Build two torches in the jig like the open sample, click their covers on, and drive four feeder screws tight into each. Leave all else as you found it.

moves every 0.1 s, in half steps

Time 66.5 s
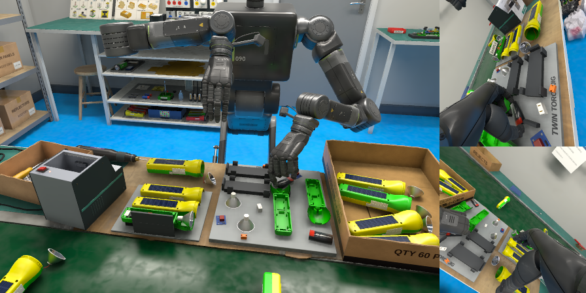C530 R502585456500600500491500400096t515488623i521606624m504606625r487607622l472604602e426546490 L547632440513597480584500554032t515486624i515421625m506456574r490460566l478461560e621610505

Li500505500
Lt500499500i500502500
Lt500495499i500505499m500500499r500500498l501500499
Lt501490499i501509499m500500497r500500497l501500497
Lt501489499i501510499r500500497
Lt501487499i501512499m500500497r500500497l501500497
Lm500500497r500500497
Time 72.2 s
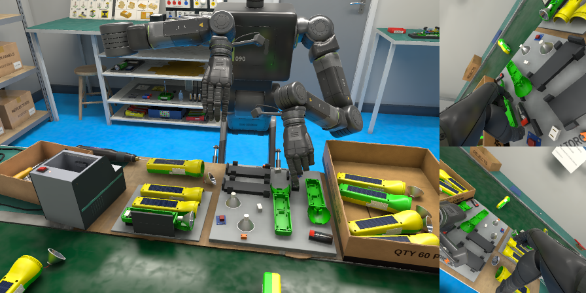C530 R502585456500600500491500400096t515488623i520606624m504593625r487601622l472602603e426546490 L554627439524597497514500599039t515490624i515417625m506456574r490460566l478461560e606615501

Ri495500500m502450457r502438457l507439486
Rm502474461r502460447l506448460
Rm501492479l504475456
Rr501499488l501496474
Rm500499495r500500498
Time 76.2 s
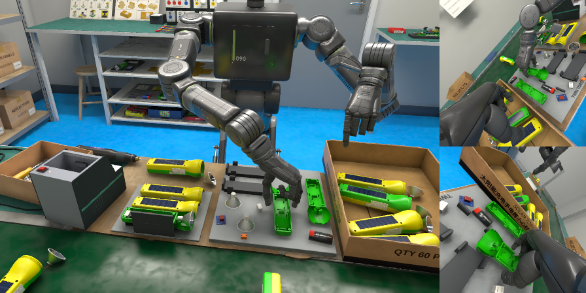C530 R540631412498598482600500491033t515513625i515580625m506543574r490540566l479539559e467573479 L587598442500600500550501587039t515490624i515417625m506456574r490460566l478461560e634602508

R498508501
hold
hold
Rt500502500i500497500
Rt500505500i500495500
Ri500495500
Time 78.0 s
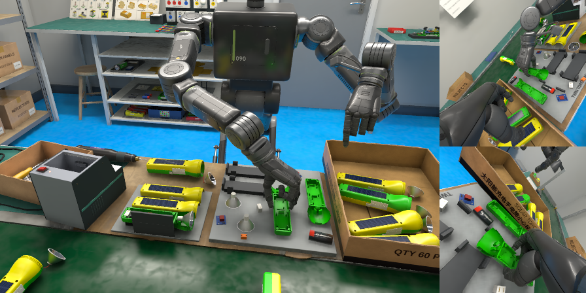C530 R540632412498598482600500491021t515522624i516571626m507543568r490540560l479540554e468573479 L587598442500600500550501587039t515490624i515417625m506456574r490460566l478461560e634602508

hold
R499488503499502498500t502518496m500500497r500501497l500501498
R497468504499508498500
R494454505498524501500e468464493
R491452513499546503500m500501498r500501499l500501498
R489458523498560501500e453464498
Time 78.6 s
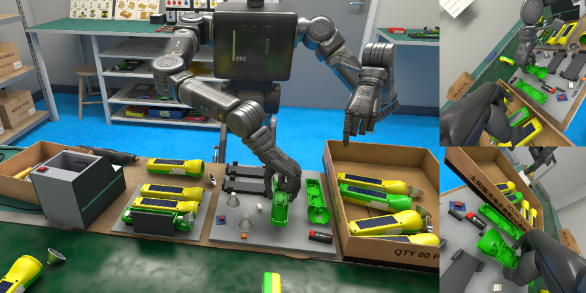C530 R539625413494598482597501474021t515522624i516571626m507544564r490541557l478541552e461567478 L587598442500600500550501587039t515490624i515417625m506456574r490460566l478461560e634602508

R487466528498568501500e460490505
R484476532498572501500m500501499r499502499e475496503
R482484533498578501500
R479488534496584502500
R475492536496588502500
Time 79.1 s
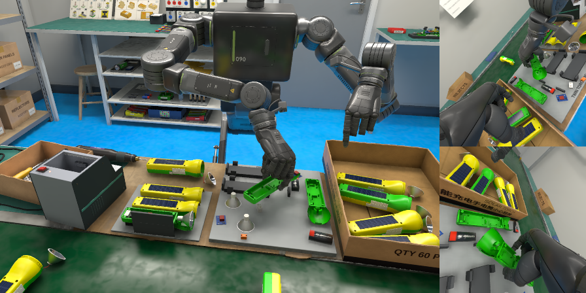C530 R535620421483598487562501421022t515522624i516571626m507545563r490543556l478542551e456565479 L587598442500600500550501587039t515490624i515417625m506456574r490460566l478461560e634602508

R474496539499590503500
R473504541499588503500e544508495
R474510543500580504500e547510496 L496498502
R477518535502564504500e539516499
R484530523502544504500e529522502
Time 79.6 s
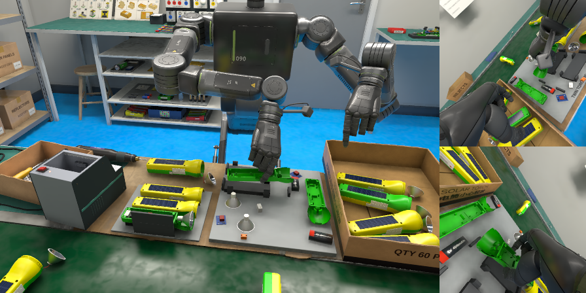C530 R528621431477597501497500400022t515522624i516571626m507545562r490543556l478542551e464568478 L587598442500600500550501587039t515490624i515417625m506456574r490460566l478461560e634602508

R492530511501524502500
R496518506
hold
hold
hold
hold
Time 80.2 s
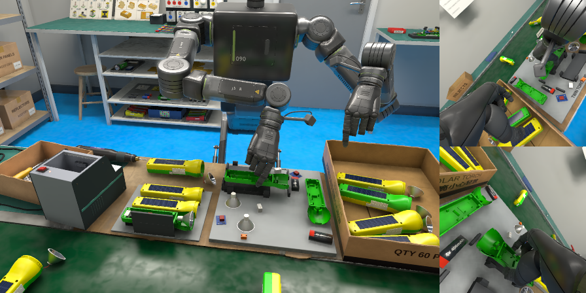C530 R527625432476597503486500401022t515522624i516571626m507545562r490543556l478542551e466571478 L586598442500600500550501587039t515490624i515417625m506456574r490460566l478461560e634602508

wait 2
R498498501
R496502502499502498500
R497504504
R497508504
R499508503
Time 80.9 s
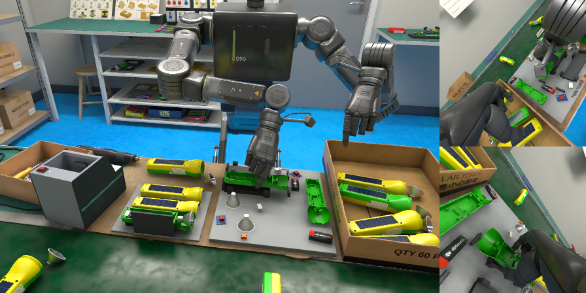C530 R527627432477597503485500401022t515522624i516571626m507545562r490543556l478542551e466571479 L586598442500600500550501587039t515490624i515417625m506456574r490460566l478461560e634602508

R498510501
R499508503
R499508503498500501500
R499508503
R498508501
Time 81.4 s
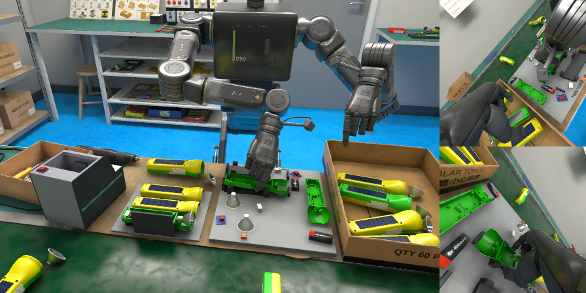C530 R527630432476597503486499401022t515522624i516571626m507545562r490543556l478542551e466573479 L586598442500600500550501587039t515490624i515417625m506456574r490460566l478461560e634602508

R498506501
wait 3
Rt502513498i501487497
Rt501505499i500496499
Rt500499500i500501500
Rt500499500i500501500
Rt500498500i500502500
Rt500498500i500502500
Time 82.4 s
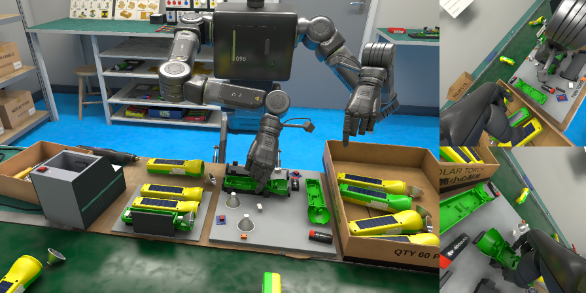C530 R527631432476597503486499401026t515519624i515573626m507545562r490543556l478542551e466573479 L586598442500600500550501587039t515490624i515417625m506456574r490460566l478461560e634602508

Rt500495500i500506500m500499502r500499501l500499501
Rm500499505r500499502
Rt500497500m500499506r500498506l500499504
Rm500500506r500499504
R499496503m500500506l501499506
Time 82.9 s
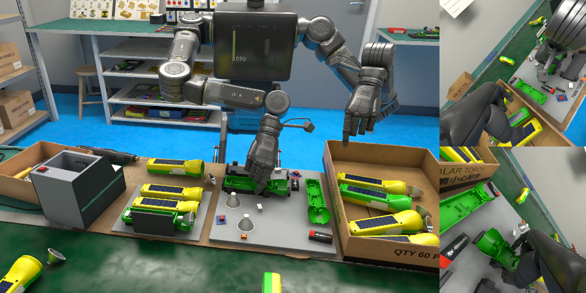C530 R527631432476597503485499401032t515515624i515579626m507544570r490541561l478540555e466573479 L586598442500600500550501587039t515490624i515417625m506456574r490460566l478461560e634602508

R499490503m500500505r501498503
R498480501r501498503l501499504
R498470501r500499503
R498464501
R499474503r500501501
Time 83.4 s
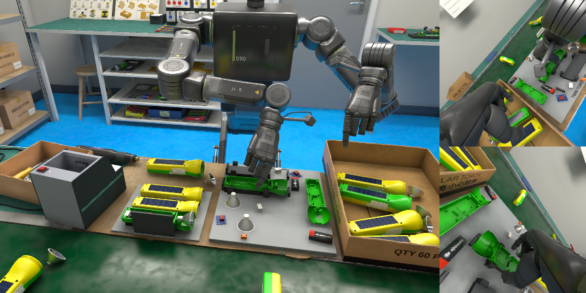C530 R527625432476597503486499401032t515514624i515579626m507544574r490539564l479539559e466571479 L586598442500600500550501587039t515490624i515417625m506456574r490460566l478461560e634602508

Rr500501501
Rr500501501
hold
Rr500500501
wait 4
R511490510501494497500t500506500i500494500
R528484522500484496500t500511500i500489500
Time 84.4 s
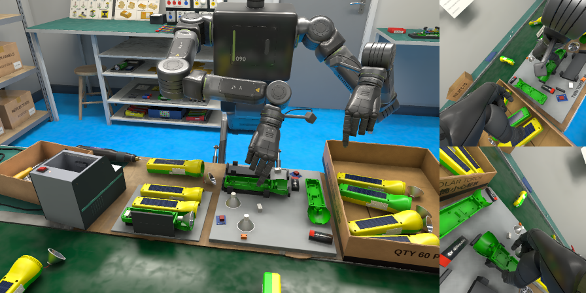C530 R529624433477597503488500401028t515517625i515576626m507544574r490540566l479539559e466571478 L586598442500600500550501587039t515490624i515417625m506456574r490460566l478461560e634602508

R554484541499464489500t500512500i500488500e495492498
R575490556500446482500t500502499i500497499e487498501
R584496562503432479500t501508498i501492498m500500499r500500498l500500499e482506504
R587500563507426477500t500503500i500498500m499500501r499500500l501500500e483512506
R577508557508434479500t500502501e491516504
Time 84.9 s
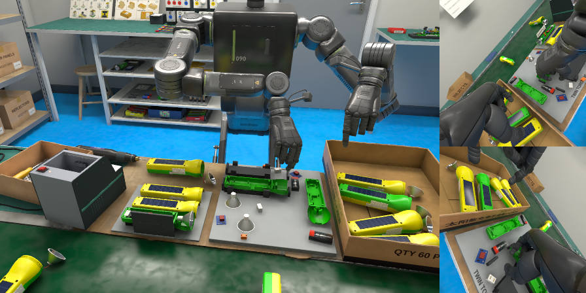C530 R549623447493600497539500408011t515528624i516565625m506544574r490540565l479539559e463571479 L586598442500600499550501587039t515490624i515417625m506456574r490460566l478461560e634602508

R567514548508448483500m500500501r500500501l500500501
R547526533506466489500t501507498i501492498m500500498r500501499l500500499
R524530518504480494500t500501500i500499500m500499500r501500500l500500501
R506522508i499501500l501500500
R500508504i499504501m500500501r500500501
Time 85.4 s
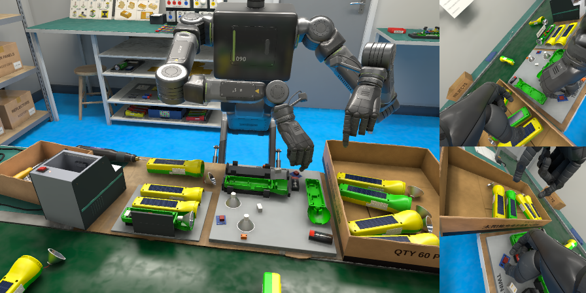C530 R558628453500600500559500419010t515529624i515564625m506543574r491540566l479539560e464576480 L586598442500600500550501587039t515490624i515417625m506456574r490460566l478461560e634602508

hold
hold
R498498501
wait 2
R497498499
hold
R498498501
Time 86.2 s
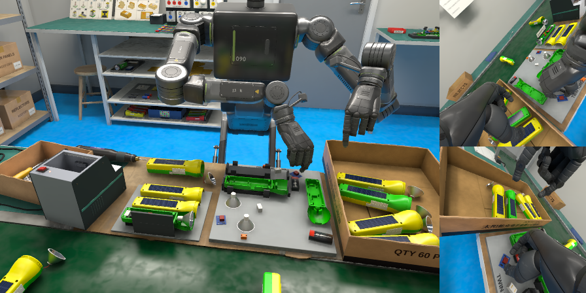C530 R558629453500600500559500419011t515528625i515565625m506544574r490540566l479539560e464576480 L586598442500600500550501587039t515490624i515417625m506456574r490460566l478461560e634602508

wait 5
R499500503
R499504503
R499508503
R499510503
R498510501
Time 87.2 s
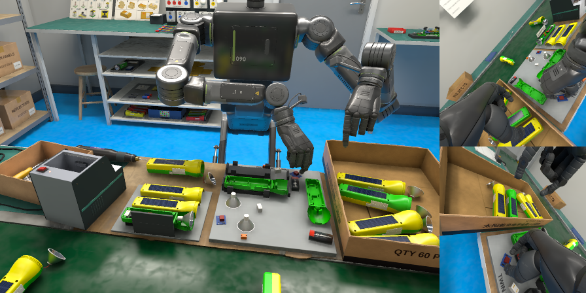C530 R558630453500600500559500419011t515528625i515565625m506544574r490540566l479539560e464577480 L586598442500600500550501587039t515490624i515417625m506456574r490460566l478461560e634602508

R498510501
R498508501
R499506503
R499504503
R499502503
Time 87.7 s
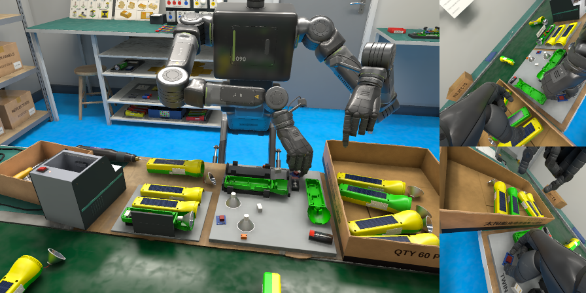C530 R558633453500600500559500419011t515528625i515565625m506544574r490540566l479539560e464578481 L586598442500600500550501587039t515490624i515417625m506456574r490460566l478461560e634602508

R498502501
R498504501
hold
R499498503
hold
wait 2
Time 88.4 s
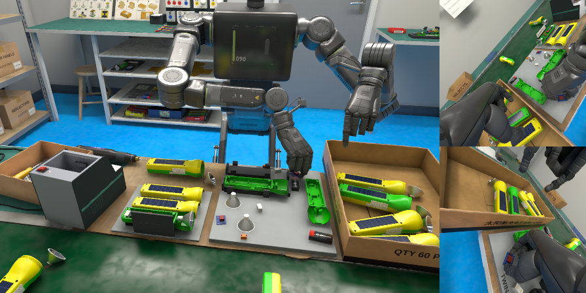C530 R558634453500600500559500419011t515528624i515565625m506544574r490540566l479539560e464579481 L586598442500600500550501587039t515490624i515417625m506456574r490460566l478461560e634602508

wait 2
Rt500503500i500499500
Rt500506500i500495500
hold
Rt500505500i501494500
Rt500501500i501497500
Rt500505498i501494498m500500499r500500499l500500499
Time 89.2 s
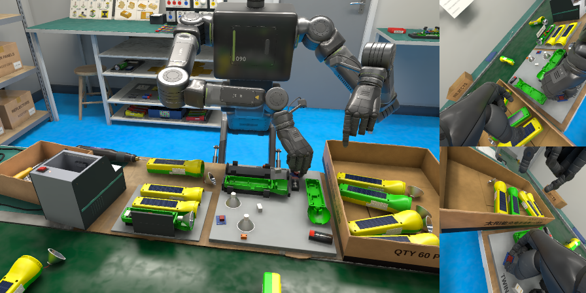C530 R558633453500600500559500419005t515533625i516562626m506544574r490540566l479539560e464579481 L586598442500600500550501587039t515490624i515417625m506456574r490460566l478461560e634602508

Rt500509497i501490497m500500497r500500497l500500497
hold
Rt501509497m500500497r500500497l501500497
Rm500500497r500500497l501500497
Rm500500497r500500497
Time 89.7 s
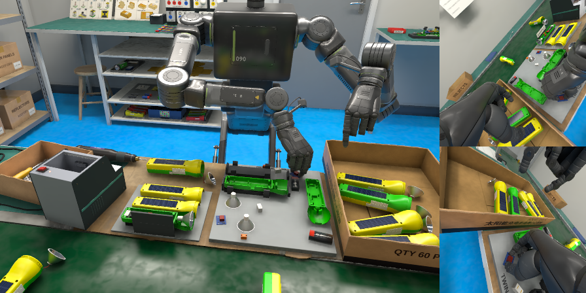C530 R558633453500600500559500419005t515533624i515562626m506544570r490540562l479539556e464579481 L586598442500600500550501587039t515490624i515417625m506456574r490460566l478461560e634602508

hold
Rm500500497r500500497l500500498
hold
hold
Rm500500497r500501498l500501499
hold
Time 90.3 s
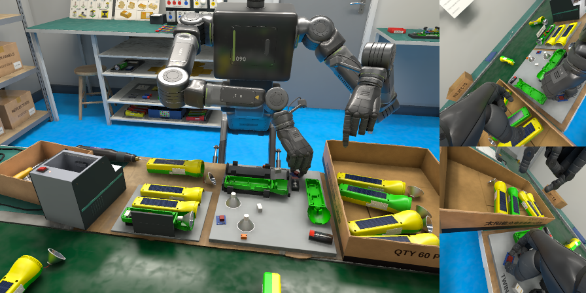C530 R558633453500600500559500419005t515533624i515562626m506544566r491540558l479540553e464579481 L586598442500600500550501587039t515490624i515417625m506456574r490460566l478461560e634602508

hold
R496478500498498501500m500501498r499501499l500501499
R487458495498490501500
R462444476500466500500
R434450458502444499500t501510498r500502499l500501499e424440498
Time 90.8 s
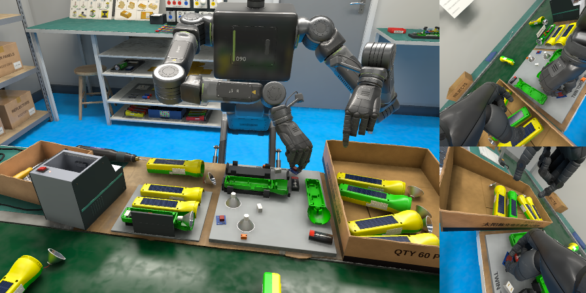C530 R555627451499600500567500425003t516535624i516559625m507545563r490541556l478541551e460574480 L587598442500600500550501587039t515490624i515417625m506456574r490460566l478461560e634602508

R422466451500436500500e421438502
R425482453499438498500
R430492453499442498500
R428494450499444498500
R429500456499448498500
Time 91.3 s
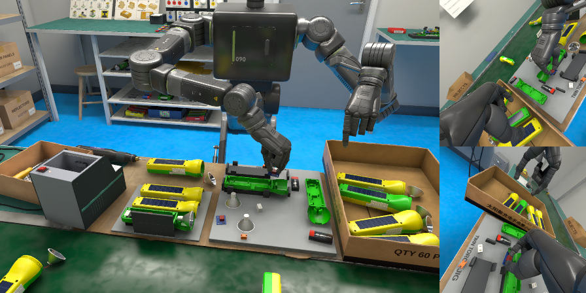C530 R537623438500600499595500468002t516535624i516560625m507545563r490543556l478542550e445566482 L586598442500600499550501587039t515490624i515417625m506456574r490460566l478461560e634602508

R445510468500462500500
R467516482500480500500
R486512493500492500500
hold
hold
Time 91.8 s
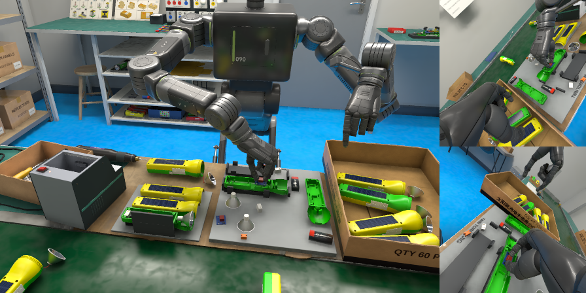C530 R529626433501600500599499486002t516535624i516560625m507545563r490543556l478542550e445570483 L586598442500600499550501587039t515490624i515417625m506456574r490460566l478461560e634602508

hold
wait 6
R498500501501498502500
R498502501503496501500
R498504501503496501500
R498508501
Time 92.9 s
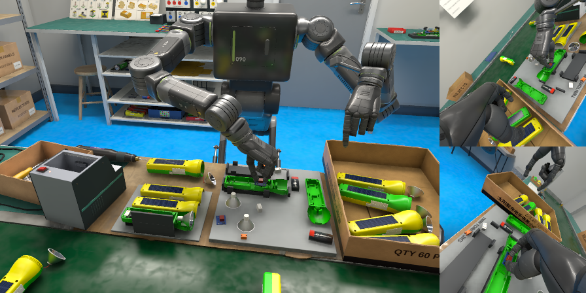C530 R529626433500600501599500488002t516535624i516560625m507545563r490543556l478542550e446570483 L586598442500600500550501587039t515490624i515417625m506456574r490460566l478461560e634602508

R498508501
R499510503
R499508503
R499508503
R498504501
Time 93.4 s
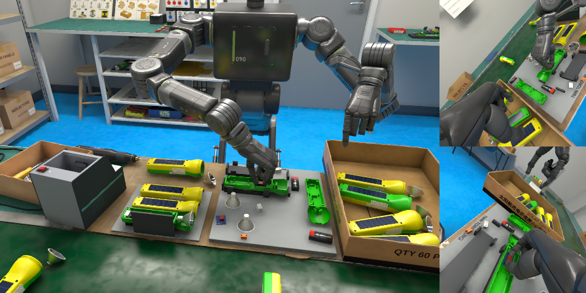C530 R529629433500600501599501488002t516535624i516560625m507545563r490543556l478542550e446572483 L586598442500600500550501587039t515490624i515417625m506456574r490460566l478461560e634602508

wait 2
Rt500506498i501494498
Rt500502499i500498499
Rt500499500i500501500
Rt500499500i500502500
Rt500498500i500502500
Rt500498500i499503500
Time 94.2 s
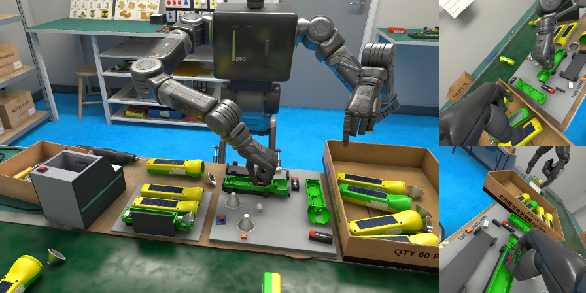C530 R529629433500600501599500488005t515533624i516561625m507545563r490543556l478542550e447572483 L586598442500600500550501587039t515490624i515417625m506456574r490460566l478461560e634602508

Rt500497500i499504500
hold
Ri499503501
R499490503i500500501m500500502r500499502l500499501
R499480503i500499500l501497503
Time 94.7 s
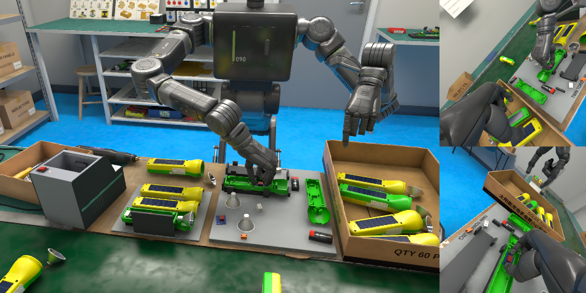C530 R529629433500600501599501488010t515530624i515565626m507545564r490542557l478541551e446572483 L586598442500600500550501587039t515490624i515417625m506456574r490460566l478461560e634602508

R498468501m500497504r500497503l501498505
R499464503m500498505r500499505
R499474503m500500504r500499504l500500503
Rm500500503
Rm500500502r500500502l500500502
Rm500500502r500500502
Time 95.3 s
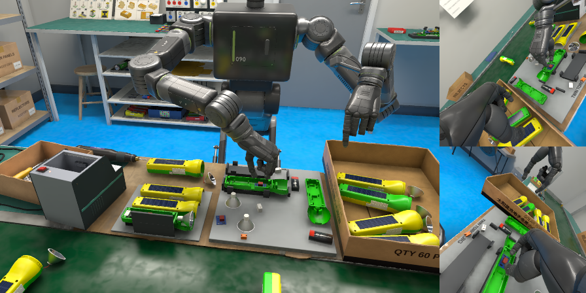C530 R528623433500600501599501488008t515530624i515564625m507543570r490540563l478539557e446569482 L586598442500600500550501587039t515490624i515417625m506456574r490460566l478461560e634602508

Rm500500502r500500502l500500502
Rm500500502r500500502
Rm500500502r500500502l501500501
Rm499500502r500500502l501500501
Rm499500502
Rm500501502
hold
Rm500501501
R497496499
R494486487500508500500t500505499i501495499m500500499r500500499
